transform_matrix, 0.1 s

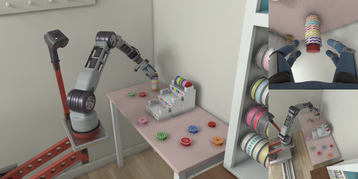R 962 322 140, 56 -33 -76, 51 86 0, 77, tips 19 -46 146, 18 47 146, -18 47 146, -18 -47 146. Base. Camera 84 -1174 856, 38 81 -44, 89 -45 -6
matrix: -0.651 0.511 0.561 0.962 0.387 0.859 -0.334 0.322 -0.653 0.000 -0.757 0.140; gripper: 0.077; thumb: 0.019 -0.046 0.146; index: 0.018 0.047 0.146; middle: -0.018 0.047 0.146; ring: -0.018 -0.047 0.146
base: 0.000 0.000 0.000

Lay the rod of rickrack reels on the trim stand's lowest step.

matrix: -0.551 0.512 0.659 0.960 0.322 0.859 -0.398 0.322 -0.770 -0.008 -0.638 0.124; index: 0.018 0.046 0.146; ring: -0.018 -0.046 0.146
